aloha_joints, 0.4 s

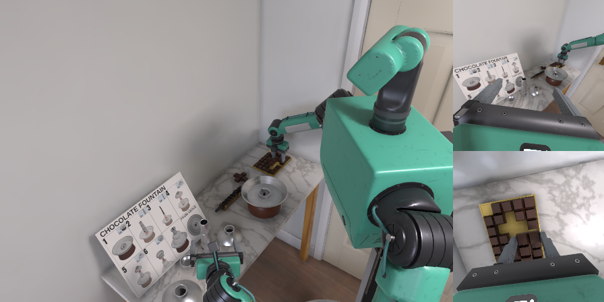R joints -43 48 30 75 55 -65 -80, 143 -783 57, -10 -11 -99, -75 66 1, 50. L joints 14 21 -20 118 -98 70 -53, 482 24 389, 10 -95 -29, -99 -7 -11, 110. Torso joints 856. Base. Camera 434 638 1163, -1 -81 -59, -100 5 -5
[0.236, 0.359, -0.344, 2.058, -1.709, 1.221, -0.930, 1.00, -0.754, 0.842, 0.519, 1.303, 0.964, -1.139, -1.393, 0.46, 0.856, 0.000, 0.000, 0.000]

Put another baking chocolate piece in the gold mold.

[0.236, 0.358, -0.345, 2.058, -1.710, 1.221, -0.930, 1.00, -0.740, 0.838, 0.505, 1.288, 0.960, -1.130, -1.396, 0.42, 0.856, 0.000, 0.000, 0.001]
